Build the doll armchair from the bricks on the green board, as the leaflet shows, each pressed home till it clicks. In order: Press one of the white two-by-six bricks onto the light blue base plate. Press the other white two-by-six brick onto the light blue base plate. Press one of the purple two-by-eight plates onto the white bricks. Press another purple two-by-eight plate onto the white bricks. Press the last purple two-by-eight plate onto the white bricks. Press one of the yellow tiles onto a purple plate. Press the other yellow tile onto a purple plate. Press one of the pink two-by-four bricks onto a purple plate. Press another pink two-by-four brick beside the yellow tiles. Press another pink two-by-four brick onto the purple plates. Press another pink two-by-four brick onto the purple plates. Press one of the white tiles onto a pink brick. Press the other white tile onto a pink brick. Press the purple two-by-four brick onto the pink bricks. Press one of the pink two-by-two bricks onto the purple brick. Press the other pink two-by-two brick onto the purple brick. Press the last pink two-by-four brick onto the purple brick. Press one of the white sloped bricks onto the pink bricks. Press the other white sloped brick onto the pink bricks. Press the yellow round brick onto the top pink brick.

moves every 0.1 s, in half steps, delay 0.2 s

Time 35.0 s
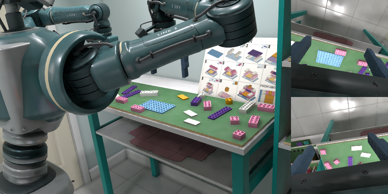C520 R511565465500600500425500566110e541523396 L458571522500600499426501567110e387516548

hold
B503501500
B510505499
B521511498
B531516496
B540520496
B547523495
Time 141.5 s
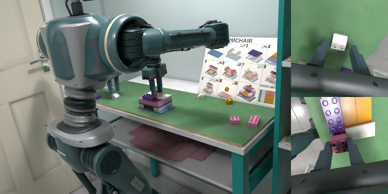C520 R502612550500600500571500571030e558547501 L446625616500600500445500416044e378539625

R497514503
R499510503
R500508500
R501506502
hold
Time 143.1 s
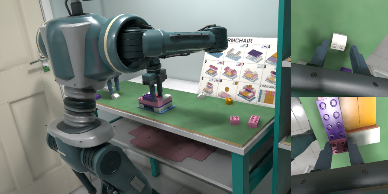C520 R501617551500600500571500571030e557551502 L446625615500600500445500416044e378539625

hold
hold
R500502500500500500510
R500502500500500500507
hold
hold
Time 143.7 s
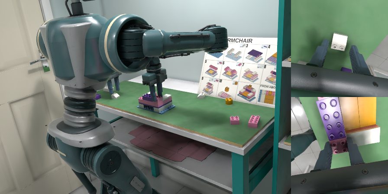C520 R501617551500600500571500571032e557551502 L446625615500600500445500416044e378539625

R500496500
R500478500
R506462498500500500507
R523468486500496500500
R545480470500490500500
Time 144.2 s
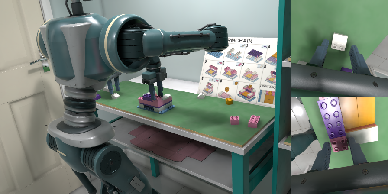C520 R501615551500600500571500571037e557550502 L446625616500600500445500416044e378539625

R570492452500482500500
R591498439500478500500
R601502431498476501500
R604506428498474501500
R605510430500474500500e495486375
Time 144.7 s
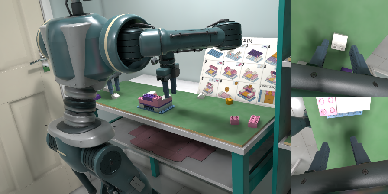C520 R516611541500600500562499579044e563545483 L446625616500600500445500416044e378539625

R605512430500474500500
R607514429500474500500
R604518428499476498500
R602522429499476498500
R599526432497476499500
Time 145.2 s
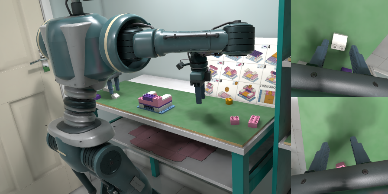C520 R548614520499600501539500592044e561543450 L446625615500600500445500416044e378538625

R587528440498478501500
R570530452500482500500
R548530469499488498500
R527528480499492498500
R512518492
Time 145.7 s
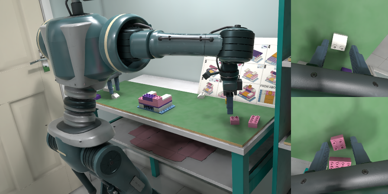C520 R571621504499600500522500598044e555543435 L446625615500600500445500416044e378538625

hold
hold
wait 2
R499504503
R501510502
R500522500
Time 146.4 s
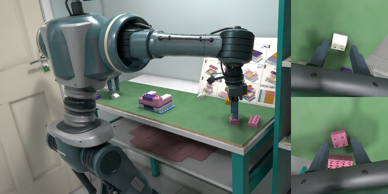C520 R573624503500600500519500598044e554544434 L446625616500600500445500416044e378538625

R499528498
R499524498
R500512500500500500460
R501504502500500500460
R500500500500500500460
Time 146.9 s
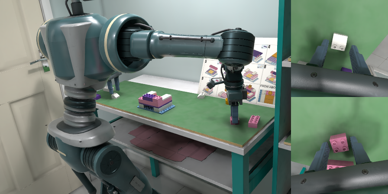C520 R573630503500600500519500598044e555545436 L446625615500600500445500416044e378538625

R500500500
hold
hold
R498498501
R492484507500502500500
R482468515500504500500
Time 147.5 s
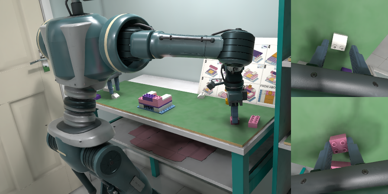C520 R573630503500600500519500598030e555546436 L446625616500600500445500416044e378538625

R460460531500508500500e507484508
R440460546500512500500e512488521
R423460558500516500500e517496537
R412466564500518500500e522498552
R409468567500518500500e525498566
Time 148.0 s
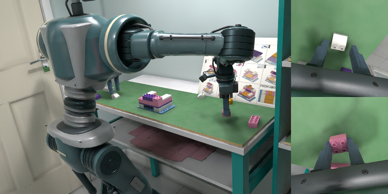C520 R566623508500600500524500597030e556543438 L446625615500600500445500416044e378539625

R407470568501518502500e524498576
R407472568501518502500
R407474568500518500500
R406476571500518500500
R405480569501518502500
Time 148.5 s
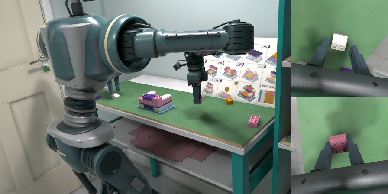C520 R540613527500600500541500591030e562543457 L446625615500600500445500416044e378539625

R405482569501518502500e494496616
R408484570500518500500
R406486571500518500500
R405488569503518501500
R407492568503518501500
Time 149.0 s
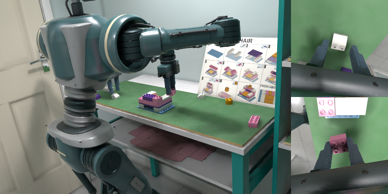C520 R514608546500600499555500583030e562543489 L446625615500600500445500416044e378539625

R413496566500518500500
R422504556500516500500
R435510546502512499500
R458518531503508501500
R477520519
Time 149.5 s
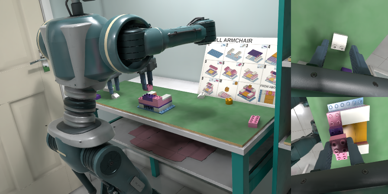C520 R490606563500600499568501573030e549545517 L446625616500600500445500416044e378539625

R492514507
hold
hold
R500500500
hold
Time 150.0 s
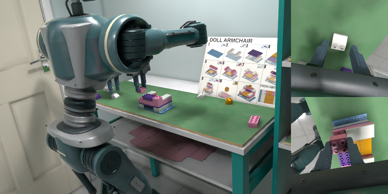C520 R484610568500600500571500571030e544548523 L446625615500600500445500416044e378539625

R500506500
R500512500
R500516500
R501518497
R503518497
R503514497
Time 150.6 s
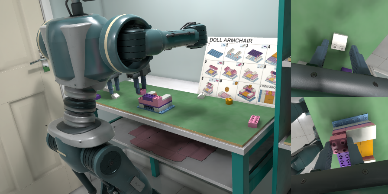C520 R484613568500600500571500571030e544549523 L446625616500600500445500416044e378539625

R504510499
R502508499
R503506501
R503504501
R503504501
